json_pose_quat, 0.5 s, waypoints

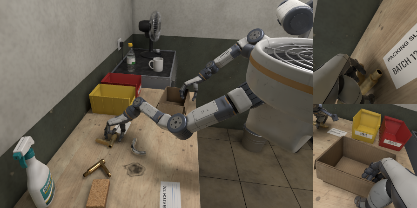R 494 12 993, -22 32 -92, 79 61 2, 44, tips 15 17 125, 21 76 125, 4 76 125, -12 77 122, -28 79 109. L 509 497 919, -19 37 -91, -70 -70 -14, 32, tips 13 -14 124, 15 -79 125, 6 -44 74, -10 -40 67, -21 -39 60. Camera -211 789 1587, 67 -52 -53, -60 -80 2
{"right": {"position": [0.494, 0.012, 0.993], "rotation": [0.173, -0.431, -0.880, -0.099], "gripper": 0.044, "thumb": [0.015, 0.017, 0.125], "index": [0.021, 0.076, 0.125], "middle": [0.004, 0.076, 0.125], "ring": [-0.012, 0.077, 0.122], "little": [-0.028, 0.079, 0.109]}, "left": {"position": [0.509, 0.497, 0.919], "rotation": [0.141, -0.909, 0.360, 0.159], "gripper": 0.032, "thumb": [0.013, -0.014, 0.124], "index": [0.015, -0.079, 0.125], "middle": [0.006, -0.044, 0.074], "ring": [-0.010, -0.040, 0.067], "little": [-0.021, -0.039, 0.060]}}

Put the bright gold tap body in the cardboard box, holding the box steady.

{"right": {"position": [0.494, 0.012, 0.998], "rotation": [0.173, -0.431, -0.880, -0.098], "index": [0.021, 0.077, 0.126], "little": [-0.027, 0.079, 0.109]}, "left": {"position": [0.509, 0.499, 0.920], "rotation": [0.140, -0.909, 0.360, 0.160], "thumb": [0.015, -0.014, 0.124], "index": [0.016, -0.079, 0.125], "ring": [-0.010, -0.041, 0.066], "little": [-0.021, -0.040, 0.059]}}
